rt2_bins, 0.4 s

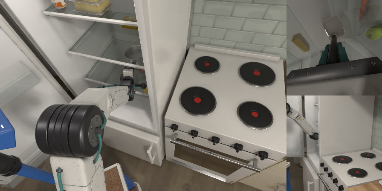R 602 656 101, 44 86 -27, -20 -20 -96, 21. Camera 474 -24 783, 14 57 -81, 91 -39 -12

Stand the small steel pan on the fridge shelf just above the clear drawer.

0 133 137 124 128 130 127 229
